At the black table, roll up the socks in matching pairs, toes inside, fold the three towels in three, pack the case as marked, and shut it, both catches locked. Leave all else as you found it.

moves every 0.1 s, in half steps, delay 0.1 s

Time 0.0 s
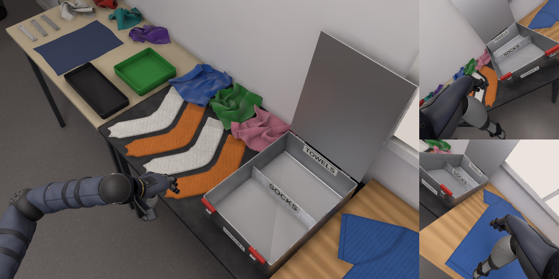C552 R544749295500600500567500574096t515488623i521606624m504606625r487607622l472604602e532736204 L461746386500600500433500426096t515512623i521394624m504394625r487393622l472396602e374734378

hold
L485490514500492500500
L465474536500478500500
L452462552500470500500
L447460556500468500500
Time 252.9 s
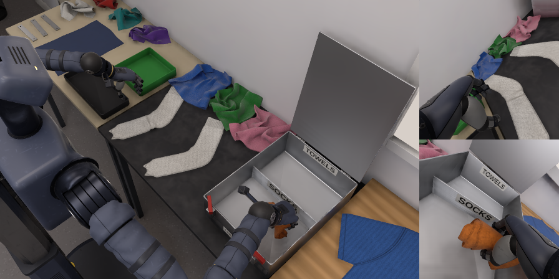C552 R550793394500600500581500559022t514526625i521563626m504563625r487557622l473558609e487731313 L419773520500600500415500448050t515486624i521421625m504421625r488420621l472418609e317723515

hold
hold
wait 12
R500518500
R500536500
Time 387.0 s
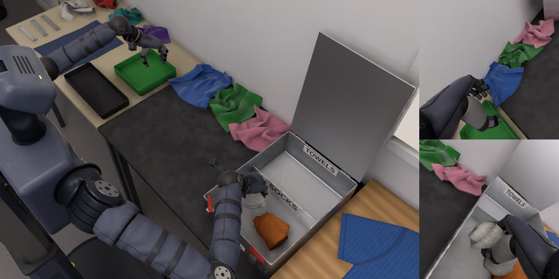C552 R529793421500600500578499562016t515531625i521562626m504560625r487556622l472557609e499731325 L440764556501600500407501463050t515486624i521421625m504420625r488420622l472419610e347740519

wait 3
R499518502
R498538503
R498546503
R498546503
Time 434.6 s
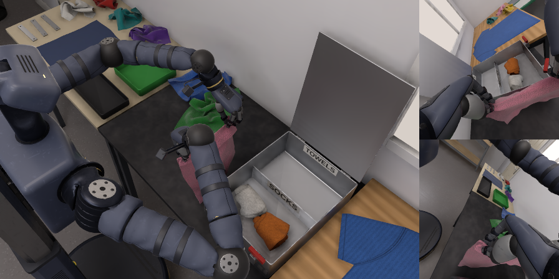C552 R475743425501600501453499588002t514532625i521548625m508549626r487548622l472549610e506717331 L510743456500600500417500556000t511460624i519448626m504444626r487453622l473451609e418705499

R455546551 L458546554
R458548546 L461546549
R461548541 L463548543
R464548538e503528556 L464548541
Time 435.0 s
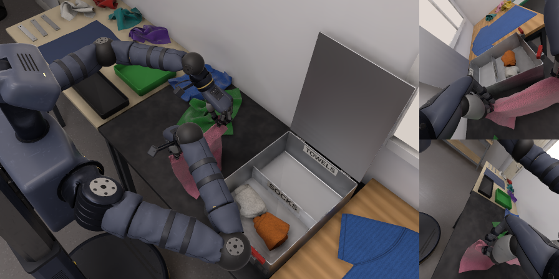C552 R467753435501600500453500588002t514532625i521548625m508549626r487548622l472549610e509724343 L502753466500600500417500556000t511460624i519448626m504444626r487453622l473451609e409711508

R463548540 L465548544
R461548541 L464548545
R463548540 L466548542e460520523
R465546536 L468546539
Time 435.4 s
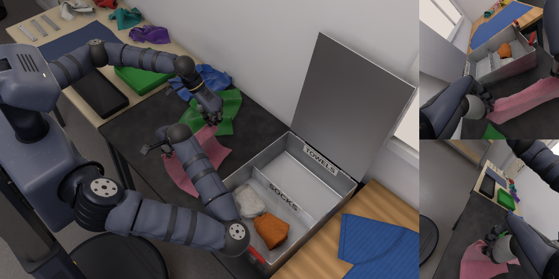C552 R459763443501600500453500588002t514532625i521548625m508549626r487548622l472549610e509731354 L494763474500600500417500556000t511460624i519448626m504444626r487453622l473451609e400717514

R467546533 L471544538
R467546533 L471544538
R468546536 L469544537
R465546536 L468546539
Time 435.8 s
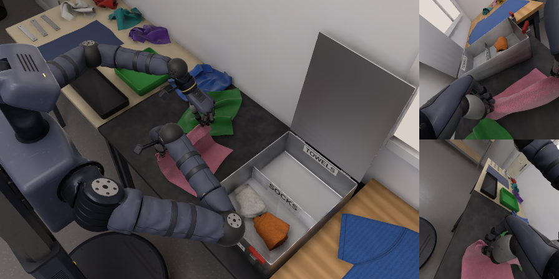C552 R452772450501600500453500588002t514532625i521548625m508549626r487548622l472549610e507738364 L487772482500600500417500556000t511460624i519448626m504444626r487453622l473451609e392722517

R466546535 L470546540
R466546535 L471544538
R467546533 L470542535
R468544532 L472542534
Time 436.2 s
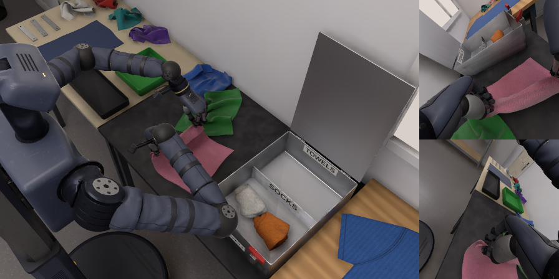C552 R446781458501600500453500588002t514532625i521548625m508549626r487548622l472549610e503745372 L481782490500600500417500556000t511460624i519448626m504444626r487453622l473451609e385727519

R470544533 L473540535e471512507
R470544533 L473542535
R468544532 L472542537
R471540528 L473538532
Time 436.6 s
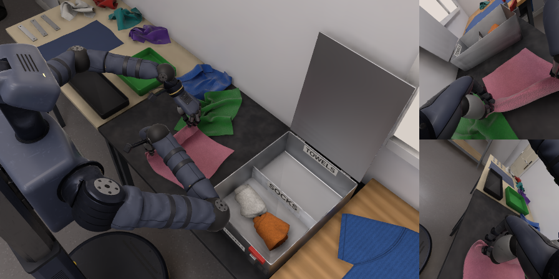C552 R439790465501600500453500588002t514532625i521548625m508549626r487548622l472549610e497751380 L474790496500600500417500556000t511460624i519448626m504444626r487453622l473451609e379730521

R480526518 L484524520
hold
hold
hold
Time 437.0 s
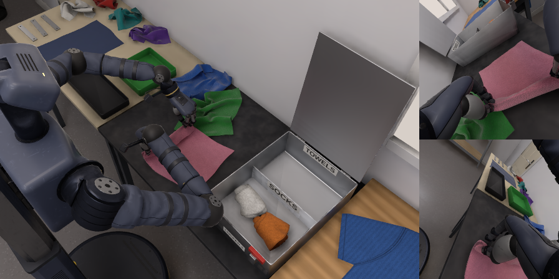C552 R435796469501600500453500588002t514532625i521548625m508549626r487548622l472549610e494754384 L470796501500600499417500556000t511460624i519448626m504444626r487453622l473451609e375733521

hold
R498502499499500502500
R503506492499498502500 L502504501501496498500
R514510483500492500500 L504510498501492498500
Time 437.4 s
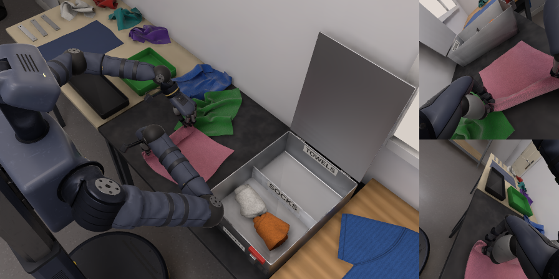C552 R436796469500600500453500588002t514532625i521548625m508549626r487548622l472549610e494754383 L471796500500600500417500556000t511460624i519448626m504444626r487453622l473451609e375733521

R520516475500488500500 L506516495500488500500
R524518473500486500500 L506518495500486500500
R523518474499486502500 L507518493500486500500
R523516477499490502500 L510516492501490498500
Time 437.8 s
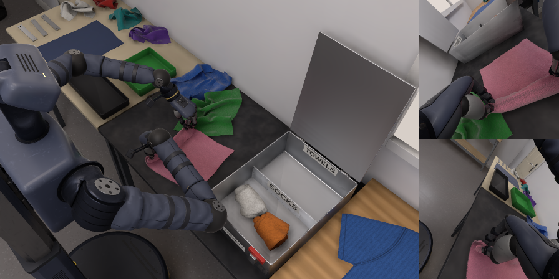C552 R439798465500600501446500584002t515532625i521548625m508549626r487548622l472549610e497753378 L471799499500600500413500550000t511460624i519448626m504444626r487453622l473451609e375734520

R524518480500492500500 L513516492501492498500
R525520478500492500500 L513516492500492500500
R525520478500492500500 L512516489500492500500
R524520480498492499500 L512516489502492501500
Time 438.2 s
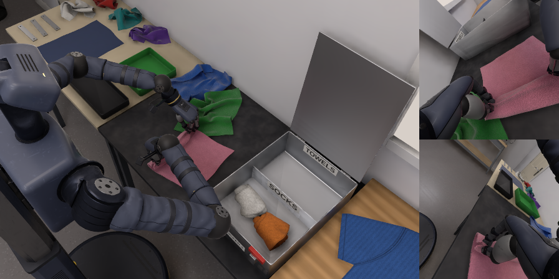C552 R445802461500600501440499580002t515532625i521548625m508549626r487548622l472549610e499751373 L474802498500600499410500543000t511460624i519448626m504444626r487453622l473451609e377735519

R517514485 L510512492502494501500
R510506492 Le506496499
R502502497
hold
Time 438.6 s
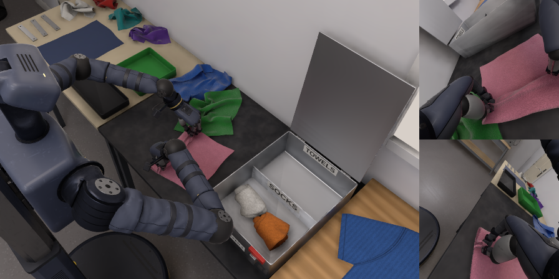C552 R449805458500600500438500578002t515532625i521548625m508549626r487548622l472549610e500750369 L476805496499600500408500540000t510460624i519448626m504444626r487453622l473451609e379736518

hold
hold
R501498491t503531487i498486493m497492495r500501500l500502500 L503498502t508471487i500515493m500509495r500498500l499498500
R503498485t502515495i500500499m496504499r499511501l498511501 L508498503t506489495i501499499m500499498r500493500l498490501
R505498486t500496499i500518501m497518500r499520500l499523501 L510498502t505511500i502486500m500490499r499476502l499479501
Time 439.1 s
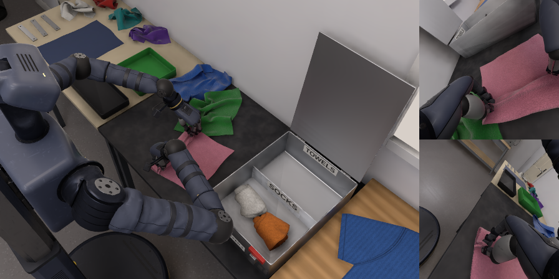C552 R449805457501600500438500578002t515532625i522548625m507549626r487548622l472549610e500749369 L476805496500600500408500540000t510460624i519448626m504444626r487452622l473450609e379736518

R502500490t501488500i499520501m498520500r500520499l500520500 L509498501t505519501i502481501m500490499r499477500l500478500
R503500492t501484501i498518500m499517500r501514499l502511499 L506498499t502521500i501484499m500486500r500483500l501486499
R503500495t500490501i499511499r501507500l502506499 L505500496t500512500m500492500r501494498l501494499
R505498496t500497500i500504499m500503500 L505500496t500503500i500498499r501499499
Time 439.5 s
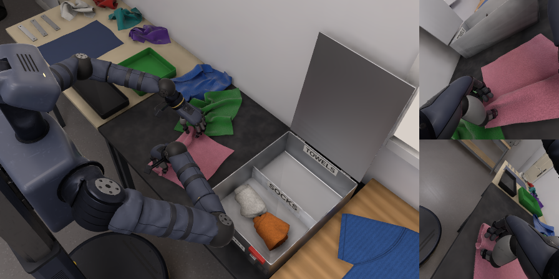C552 R450805455500600500438500578031t515524624i521568626m504570625r487570621l471571610e501749366 L478804496500600500408500540030t515476625i521430626m504432625r487428622l472427610e380736518

R505500496 L507500497
R506500495t500501500 L507500497
R505500493 L507500497
R503500495 L505500496
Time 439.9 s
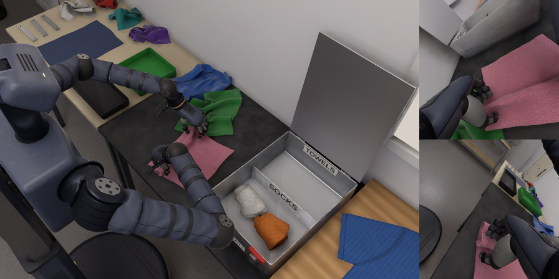C552 R451805454501600500438500578037t515521624i521572625m504573625r487573622l473575610e501748365 L479804496500600500408500540037t515479625i521427625m504428625r488427622l472425610e382736517

R502498497 L505498496
R502494497 L504494498
R502490497 L504490498
R501484498 L501484498
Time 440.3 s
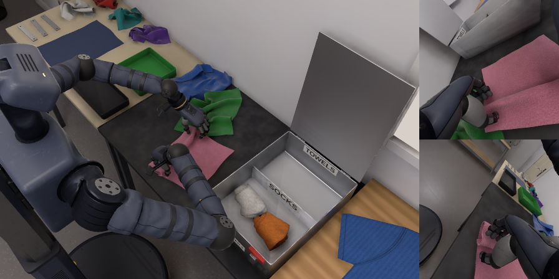C552 R451804453500600500438500578037t515521624i521572625m504573625r487573622l473575610e501748364 L480804495500600500408500540036t515479625i521427625m504428625r488427622l472425610e383736517

R500476500 L500476500
R500466500e512480504 L500466500
R500458500 L500456500
R500450500 L500448500
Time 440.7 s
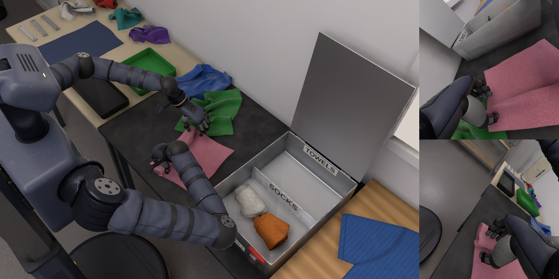C552 R452799453501600500438500578037t515521624i521572625m504573625r487573622l473575610e503746364 L480799495500600500408500540036t515479625i521428625m504428625r488427622l472425610e383734518

R498448499 L499448502
R498464499 L498466499e499476509
L498488499e499488504
hold
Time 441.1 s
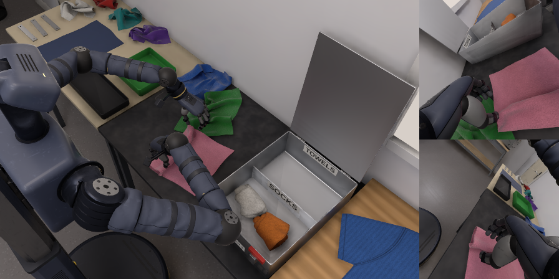C552 R451790453501600500438500578037t515521624i521572625m504573625r487573622l473575610e505742365 L480789495500600500408500540036t515479625i521428625m504428625r488427622l472425610e382729520

hold
R529510486500498500500t500503500i500497500m500497500r500497500l500497500 L530512482t500497500i500503500m500503500r500503500l500503500
R557522471500496500500t500506499i500498500m500498499 L558522462t500494499i500501500m500501500
R571528461502496501500t500503500m500497500l500499500 L572528453t500497500i500502500m500502500
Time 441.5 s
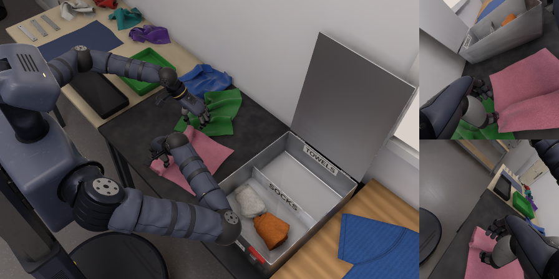C552 R453790452501600500437500578035t515522624i521572625m504572625r487572622l473574610e505741363 L482790494500600500408500540035t515479625i521428625m504428625r488428621l472426610e384729519

R571528461502496501500t500505499i500498500l500499500 L572528453501502498500t500495499
R570528463t501510498i500495499m500497499 L568528455t500491498i500504499m500503499
R566528465498496499500t500501500i499500500m500499500 L567526456t499501500i500501500m500501500e569510443
R566528465t500495501i500501500m500501500 L569526458e571508437
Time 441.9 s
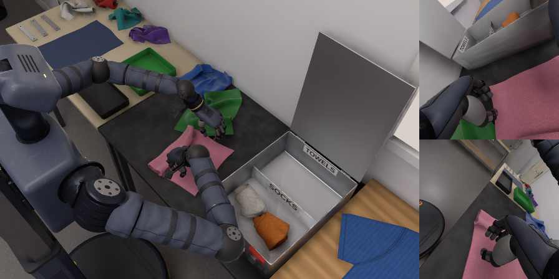C552 R469796444500600501435500576024t515529623i521568625m504569625r487570622l473572610e506738351 L498796484500600500409500541025t516471624i521431625m504431625r488430621l472428610e399734509

R564526467500496500500i500502501 L566524458e566508434
R542516478 L541516473
L514504490
hold
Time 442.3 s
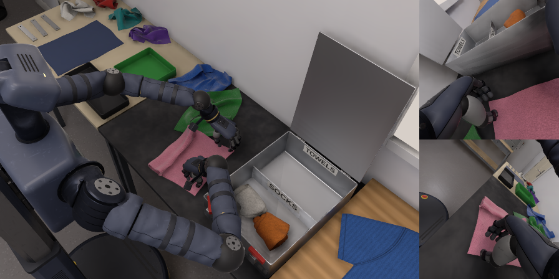C552 R481801438500600501433500574030t515525624i521569625m504570625r487570622l473572610e505736345 L510801476500600500409500541029t515475624i521431625m504431625r488430621l472428610e412735497

hold
L499500502500502500500
hold
R500506497 L501504498500506500500
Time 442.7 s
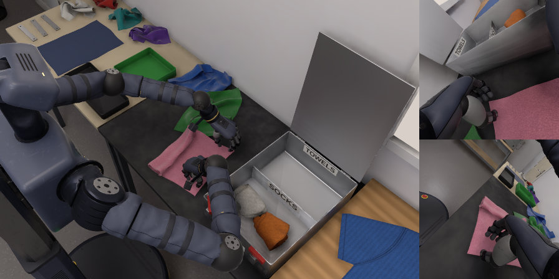C552 R481801438500600500433500574030t515525624i521569626m504570625r487570622l473572610e505736345 L510801476500600500409500541029t515475624i521431625m504431625r488430621l472428610e412735497

R496516499500498500500 L498514503500514500500
R493522500500496500500 L495522507500520500500
R494524498500496500500 L498526506500522500500
R495524497500496500500 L499524504500518500500
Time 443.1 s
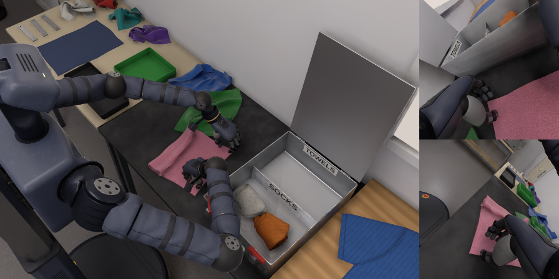C552 R480804438500600500432500573030t515524624i521569626m504570625r487570622l473572610e505737346 L510804477500600500413500549029t515475624i521431625m504431625r488430621l472428610e413737494

R497522498 L500520500500510500500
R500518500 L500518500
R500516500 L499518502
R498512499 L499514502
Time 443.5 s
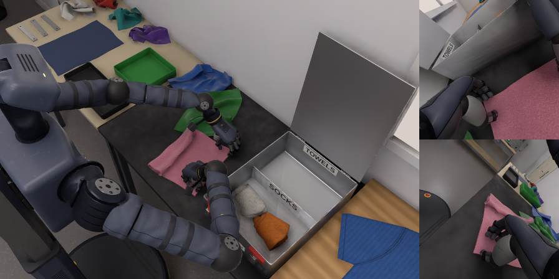C552 R480809437500600500431500572030t515524624i521569626m504570625r487570622l473572610e504739346 L510808477500600500417500556029t515475624i521431625m504431625r488430621l472428610e415739490

hold
R500506500 Lt501501500m500499500
hold
Rm500500501
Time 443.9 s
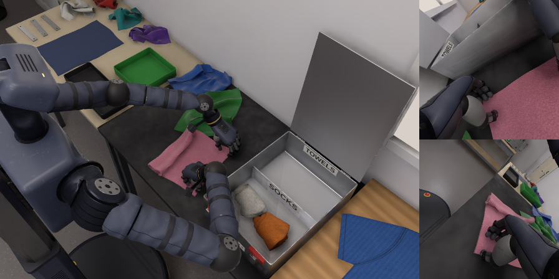C552 R479810438500600501431500572030t515524624i521569625m504569625r487570622l473572610e504740346 L510809477501600500417500556029t515475624i521431625m504431625r488430621l472428610e416740489

Rt500505500i500495500m500496501r500495500l500495500 L497504500t500496500i500503500m500504500r500505500l500505500
R499506502 L496504502
R497506505t500505500i500495500m500495500r500494500l500495500 L495506504i500504500r500505500l500506500
R495506504t500504500i500495500m500494500r500494500l500494500 L494504505t500496500i500504500m500504500r500505500l500506500
R496506502t500504500i500495500m500495500r500494500l500494500 L494504505i500504500r500505500l500506500
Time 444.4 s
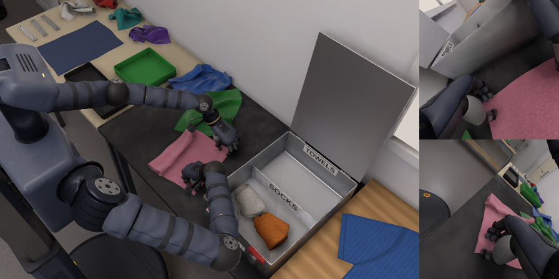C552 R479810438500600501431500572021t515528624i521564625m504565625r487565622l472567610e504740347 L509809478501600500417500556023t515472624i521434625m504435625r488435622l472433610e415740489

R498506503t500504500i500495500m500495500r500494500l500494499 L493506507t500497500i500504500m500504500r500505500l501506500
R497506505t500505500i500495500m500495500r500494500l500494499 L494506505t500497500i500504500m500504500r500505500l501506500
R497506505t500505500i500495500m500495500r500494500l500494500 L494504505t500497500i500504500r500505500l500506500
R496506502t500505500i500495500m500495500r500494500 L492504504t500497500i500504500m500504500r500505500l500506499
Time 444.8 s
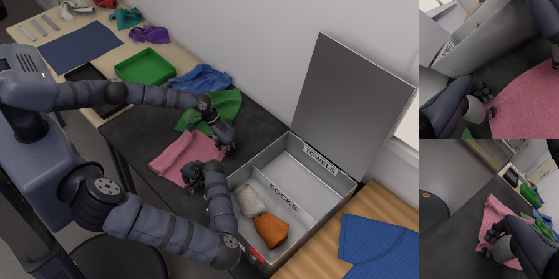C552 R478810439500600501431500572011t515532625i521558625m504558625r487557622l472559609e504741348 L508809478501600500417500556013t515467624i521439625m504439625r488442622l473441610e414740491

R496506502t500506500i500495500m500495500r500494500l500495500 L491506506t500497500i500504500m500504500r500505500l500506499
R496506502t500506500i500495500m500495500r500494500l500494500 Lt500497500i500504500m500504500r500505500l500506500
R498506503t501503499i500494499m500494500 L495504504t500497500i500505500m500504500r500505500
Ri500494498m500493499 Li500505500m500504500r500505500
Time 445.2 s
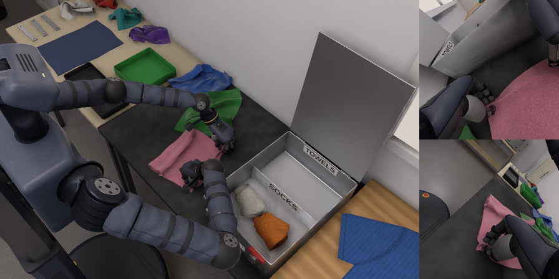C552 R477809440500600501431500572004t514534626i521552626m504553626r487549622l472552609e504741349 L507809479501600500417501556005t515463624i521443625m504444625r488448622l472449609e413741492

Rt501514496m500497498 L498506503t500496500i500506499m500505500
Rt502527492i499490496m501496497 Lt500495500i500507499m500505500
Rt504537485i498484493m501493495 Lt500499500i500506499m500506500
Rt505538483i498482492m501491495 Li500502499m500507499
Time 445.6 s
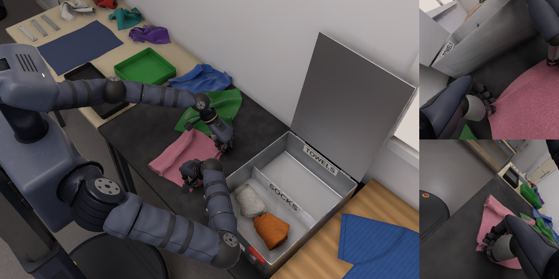C552 R477809440501600501431500572002t514534625i521551626m504551626r487547622l472549609e504741349 L507809479501600500417501556002t515464625i521446626m504447626r487453622l472451609e412741493

Lt501489497i499507498m500504498
Ri498481491 Lt502476492i499512495m501505496
Lt504465485i498517492m501508494
Rt505537483i499480491m501489495 Lt504464483i498520491m501510494
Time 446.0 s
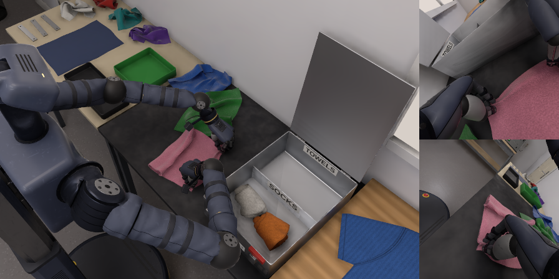C552 R477809440500600501431500572002t514536626i520552626m504552626r487547622l472549609e504741349 L507809479501600500417500556001t515464625i521448626m504448626r488453622l472451609e412741493

hold
R500496500 L497498500t504466484i497520491
R497482500499502502500 L496482502
R495468504500504500500 L496468502500502500500
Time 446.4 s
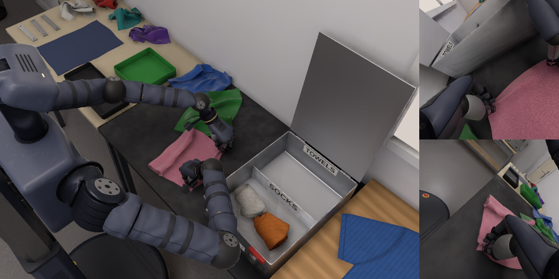C552 R477809440500600500431500572001t514536626i520552626m503552626r487547622l472549609e504741349 L506809479500600500417500556000t514463625i520447626m505448626r488453622l472451609e412740493

R493460503 L494460501
R492458501500502500500e510478500 L494458498
R494460501499504502500 L494460498e494476523
R493450500500504500500 L493452495499502502500
